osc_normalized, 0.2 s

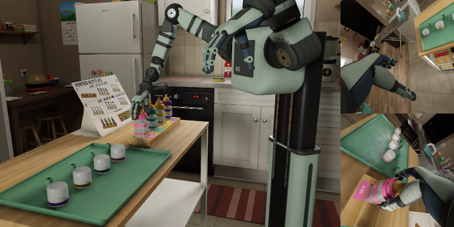R 453 -321 131, 0 0 -100, 82 58 0, 73, tips 13 -3 104, 20 82 105, 6 82 105, -9 34 55. L 386 408 395, 0 0 -100, -100 0 0, 81, tips 13 10 103, 18 -89 104, 3 -90 105, -11 -90 102. Base. Camera 667 977 442, -25 -94 -23, -96 26 -1

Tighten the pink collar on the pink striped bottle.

[-0.003, 0.001, 0.002, -0.004, -0.003, 0.630, -0.81, 0.000, 0.000, 0.000, 0.000, 0.000, 0.000, 0.000, 0.000, 0.000, 0.000, 0.000, 0.000, 0.000, 0.000, 0.000, 0.000, 0.000, 0.000, -1.00, 0.000, 0.000, 0.000, 0.000, 0.000, 0.000, 0.000, 0.000, 0.000, 0.000, 0.000, 0.000, 0.000, 0.000, 0.000]
